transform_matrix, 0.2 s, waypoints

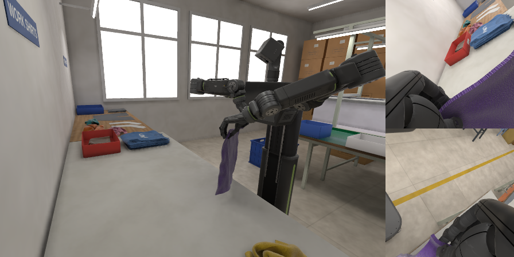R 292 34 304, 8 -26 -96, -29 92 -28, 0, tips 15 35 104, 18 46 106, 3 43 105, -11 39 103, -23 40 92. L 498 166 305, 13 -24 -96, -45 85 -27, 0, tips 15 -35 103, 17 -47 105, 3 -48 104, -10 -43 102, -23 -45 92. Base. Camera 988 724 514, -49 -84 -24, -87 50 3
right matrix: -0.952 -0.295 0.084 0.292 -0.306 0.915 -0.262 0.034 0.001 -0.275 -0.961 0.304; gripper: 0.000; thumb: 0.015 0.035 0.104; index: 0.018 0.046 0.106; middle: 0.003 0.043 0.105; ring: -0.011 0.039 0.103; little: -0.023 0.040 0.092
left matrix: -0.883 -0.452 0.129 0.498 -0.470 0.849 -0.242 0.166 0.000 -0.274 -0.962 0.305; gripper: 0.000; thumb: 0.015 -0.035 0.103; index: 0.017 -0.047 0.105; middle: 0.003 -0.048 0.104; ring: -0.010 -0.043 0.102; little: -0.023 -0.045 0.092
base: 0.000 0.000 0.000

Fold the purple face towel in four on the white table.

right matrix: -0.952 -0.295 0.084 0.292 -0.307 0.915 -0.262 0.035 0.000 -0.275 -0.961 0.317; thumb: 0.015 0.053 0.095; index: 0.017 0.033 0.100; middle: 0.003 0.038 0.102
left matrix: -0.883 -0.452 0.129 0.498 -0.470 0.849 -0.242 0.166 0.000 -0.274 -0.962 0.304; thumb: 0.015 -0.050 0.096; index: 0.017 -0.038 0.101; middle: 0.004 -0.045 0.103; ring: -0.010 -0.044 0.102
